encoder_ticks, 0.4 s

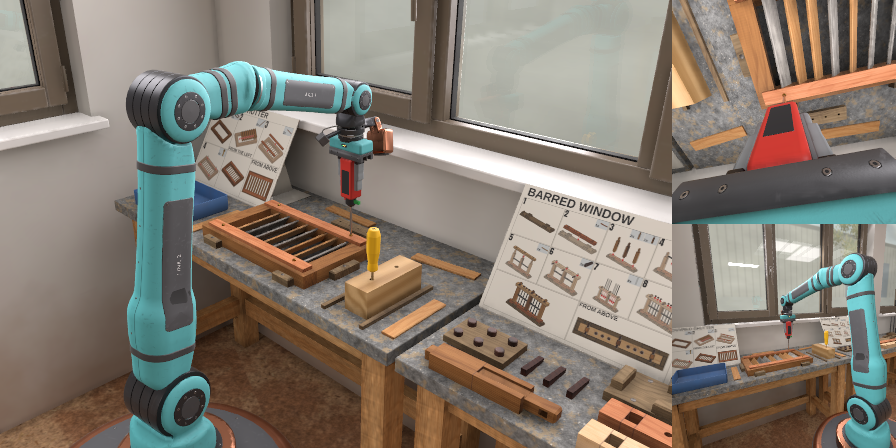R joints 28 4 100 0 76 7, 615 -295 198, 0 0 -100, 57 83 0, 42. Camera -942 -546 797, 90 17 -41, 18 -98 -1
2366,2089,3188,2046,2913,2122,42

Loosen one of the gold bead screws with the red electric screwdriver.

2366,2091,3193,2047,2908,2121,32
